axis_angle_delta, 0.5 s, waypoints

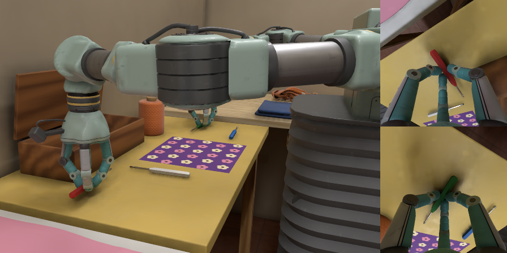R 537 -310 14, 0 0 -100, -99 11 0, 11, tips 0 -17 146, 9 8 144, -9 7 143. L 588 319 27, 0 0 -100, 100 3 0, 11, tips 0 17 146, 9 -7 143, -9 -7 143. Base. Camera 194 874 316, 31 -92 -25, -95 -32 3

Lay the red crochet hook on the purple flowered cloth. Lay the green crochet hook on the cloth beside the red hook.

right position: -4.7 3.0 5.1; rotation: 0.05 -0.12 0.99 2.1; gripper: 0.0; thumb: 0.0 0.9 -0.4; index: -0.7 -0.6 -0.4; middle: 0.6 -0.6 -0.4
left position: -5.7 -9.5 3.5; rotation: 0.03 0.16 -0.99 0.5; gripper: 0.0; thumb: 0.0 -0.9 -0.4; index: -0.5 0.5 -0.4; middle: 0.5 0.6 -0.4
base: 0.0 0.0 0.0
